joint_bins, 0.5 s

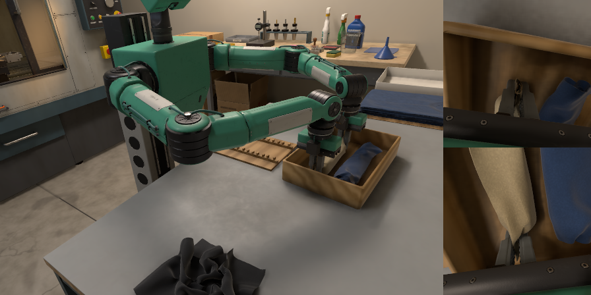R joints 85 27 -87 82 -95 91 -22, 667 -123 24, 0 -1 -100, 98 -22 1, 8. L joints 88 18 -90 68 88 -88 -52, 713 77 22, 1 0 -100, 97 -22 1, 8. Torso joints 502. Base. Camera 794 -876 514, -45 76 -48, 87 48 -6

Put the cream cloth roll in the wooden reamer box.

128 128 128 128 128 128 129 53 128 128 128 128 128 128 129 53 128 128 128 128
